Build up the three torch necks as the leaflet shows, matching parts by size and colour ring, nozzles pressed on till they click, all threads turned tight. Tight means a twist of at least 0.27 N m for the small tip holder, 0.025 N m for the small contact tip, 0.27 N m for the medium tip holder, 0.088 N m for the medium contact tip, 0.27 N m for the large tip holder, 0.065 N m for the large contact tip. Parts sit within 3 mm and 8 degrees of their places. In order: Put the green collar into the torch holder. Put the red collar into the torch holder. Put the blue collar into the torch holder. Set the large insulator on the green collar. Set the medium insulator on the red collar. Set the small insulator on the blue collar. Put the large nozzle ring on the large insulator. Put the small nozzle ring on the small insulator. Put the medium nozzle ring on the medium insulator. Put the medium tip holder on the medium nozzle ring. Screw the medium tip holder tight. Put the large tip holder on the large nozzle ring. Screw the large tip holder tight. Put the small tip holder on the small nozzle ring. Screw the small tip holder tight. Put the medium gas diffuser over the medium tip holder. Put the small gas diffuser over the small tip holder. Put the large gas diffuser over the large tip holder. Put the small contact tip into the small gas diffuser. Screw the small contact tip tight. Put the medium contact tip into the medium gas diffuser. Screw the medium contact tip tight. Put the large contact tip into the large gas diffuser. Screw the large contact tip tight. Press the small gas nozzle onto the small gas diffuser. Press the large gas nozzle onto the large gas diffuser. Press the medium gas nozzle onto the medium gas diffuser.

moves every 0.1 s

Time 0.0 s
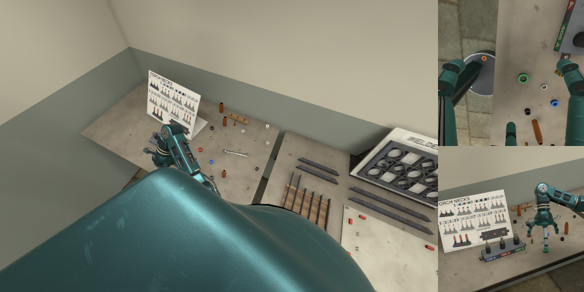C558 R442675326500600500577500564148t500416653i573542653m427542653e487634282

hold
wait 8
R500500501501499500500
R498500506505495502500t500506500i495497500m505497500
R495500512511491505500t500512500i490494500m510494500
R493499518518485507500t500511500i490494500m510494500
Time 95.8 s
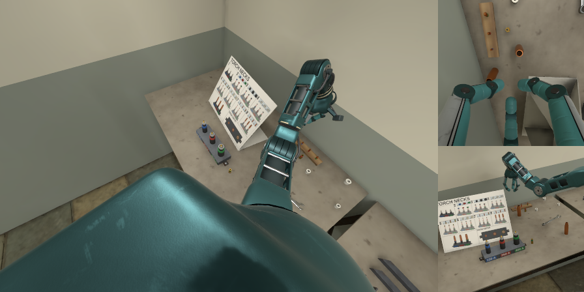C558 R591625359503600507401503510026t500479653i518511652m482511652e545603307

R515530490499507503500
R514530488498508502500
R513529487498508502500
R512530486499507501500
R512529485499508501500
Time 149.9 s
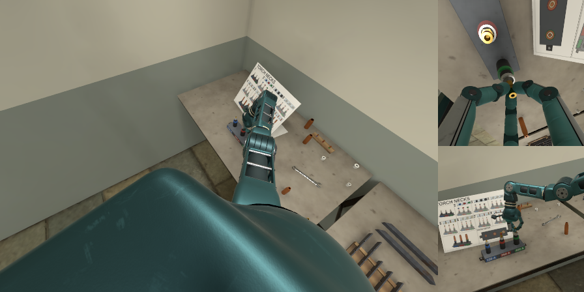C558 R549671375523597489589474462006t500489651i510506652m490506652e531604312

R502501502500553500500i490492493m510493494
R502501502500553499500i490492493m510493494
R503500501501553499500i490492493m510493494
R503500501501551500500i490492494m510493494
R502500500500548500500i490492494m510493494
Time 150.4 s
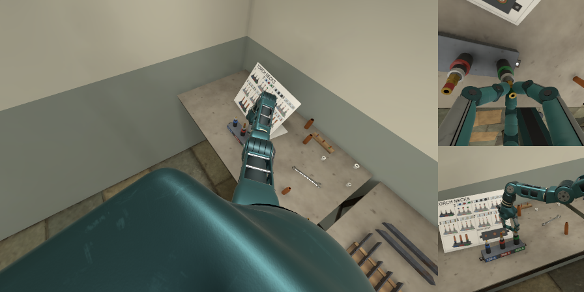C558 R549671376504597475518474405006t500489651i510506652m490506652e531608310

R502500500500535500500i490492494m510493494
R501501500500516499500i490492493m510493494
Ri489492493m510493494
Ri489492494m510493494
Rt500505498i490492494m510493494
Rt500503499i495496497m505497497
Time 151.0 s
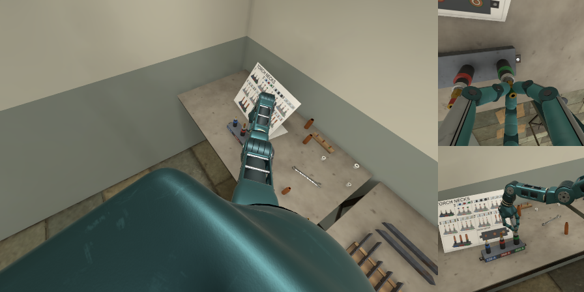C558 R549671376499597474496474403006t500489651i510506652m490506652e530608310

R501500500500499500500t500499500i500500499m499500500
R500500500500495500500i501500500
R500500500500490500500t500498500i501501500m499501500
R499500499500475501500t500498500i502501500m499501500
R499500498500456501500t500497500i502501500m498501500
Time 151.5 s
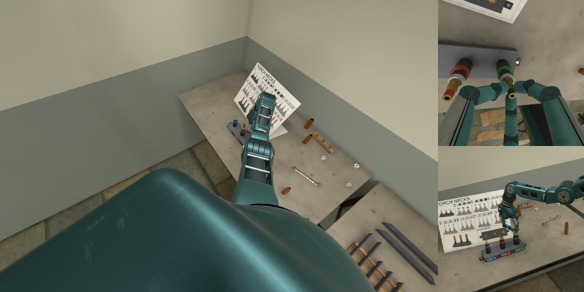C558 R549671375506597475523474406012t500486652i512507652m487507653e530608310

R499500499501445500500
R498500499501442500500
R499500498501441501500
R499500498500441501500i501501500m499501499
R500500498500441501500t500499501
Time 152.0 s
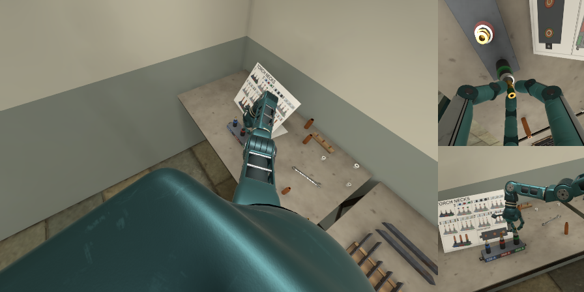C558 R549671375524597495594475477015t500484652i514508652m486508652e531606311

R500499499500441501500
R501500499500441500500m499500500
R500499499500441500500t500499500
R500499498499441500500
R501499498500441500500
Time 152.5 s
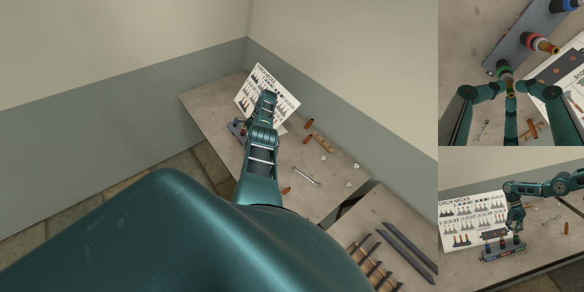C558 R549671375515597519562476574017t500483652i515508652m485509652e532599315

R501500499500441500500
R501500499500441499500
R501499500500441499500
R501500500499441500500
R501500501500441500500
